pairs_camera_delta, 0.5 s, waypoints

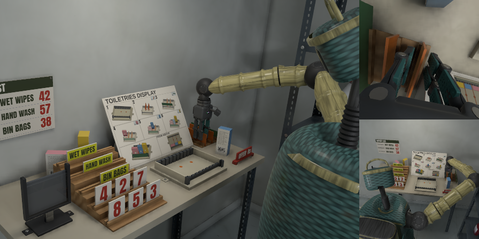R 101 71 1657, -7 94 33, -66 20 -72, 30. Base. Camera 659, 7 -94 -33

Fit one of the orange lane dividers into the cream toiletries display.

position x=-1 y=-1 z=-1 grip=-30 | base forward=+0 left=+0 turn_left=+0.0
